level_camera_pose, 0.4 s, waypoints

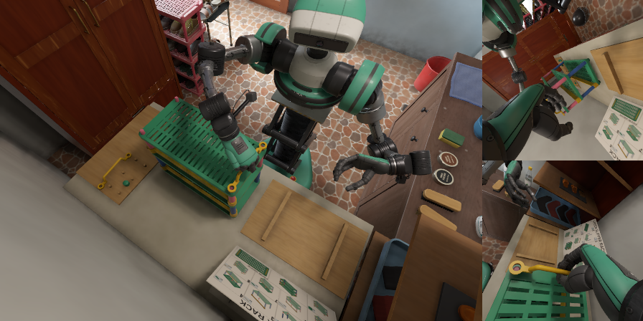R 24 649 328, 4 99 9, 62 4 -78, 0, tips 15 42 123, 23 52 125, 6 51 124, -10 43 56, -22 41 51. L 335 706 286, -79 22 -58, 52 -27 -81, 34, tips 15 -22 124, 21 -71 125, 4 -71 125, -13 -72 121, -27 -74 109. Base. Camera 1820, 1 89 46, 100 -1 0
R506662332504599509562504422000t500500500i500500500m500500500r500500500l500500500 L584676322421522442552473419034t500500500i500500500m500500500r500500500l500500500 B500500500

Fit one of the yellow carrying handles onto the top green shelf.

R506667332504599510561505421000t501505498i499498499m500498499l501499501 Lt500500499m500500499
